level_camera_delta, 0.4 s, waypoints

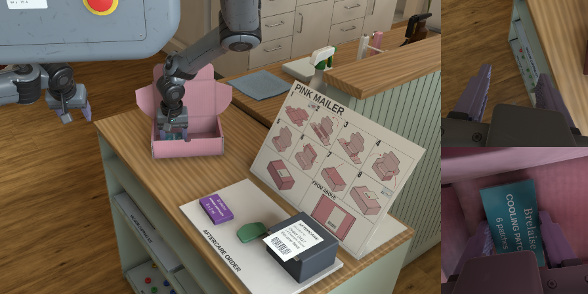R -146 781 1188, -2 98 17, 99 0 11, 57. L -400 615 1058, -4 87 50, 100 0 8, 56. Base. Camera 801, 0 56 83, 100 -1 0

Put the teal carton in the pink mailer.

R500501499500500500515 L500500500
